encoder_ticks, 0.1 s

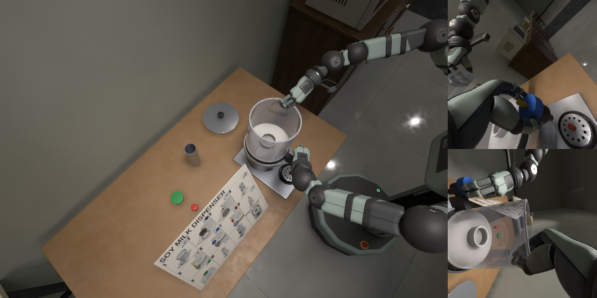R joints 119 8 47 64 -3 -23 -88, 666 65 323, 52 21 -83, 5 96 27, 0, tips 13 31 104, 18 40 104, 4 42 103, -11 48 101. L joints 130 33 10 90 -27 -38 -78, 534 182 205, 6 -21 -98, -23 95 -21, 45, tips 14 -9 104, 21 -67 105, 6 -65 105, -8 -36 47. Torso joints 696. Base. Camera 621 591 1030, 21 -35 -91, -89 -46 -3
3399,2136,2580,2774,2012,1784,1049,0,13,31,104,18,40,104,4,42,103,-11,48,101,3525,2419,2163,3077,1739,1610,1159,45,14,-9,104,21,-67,105,6,-65,105,-8,-36,47,696,0,0,2048

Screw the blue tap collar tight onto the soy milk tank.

3399,2137,2581,2775,2012,1788,1050,0,21,67,82,16,25,96,5,27,92,-10,39,97,3606,2440,2141,3222,1830,1830,1238,56,14,-3,104,20,-75,105,5,-74,105,-8,-35,50,695,0,0,2048
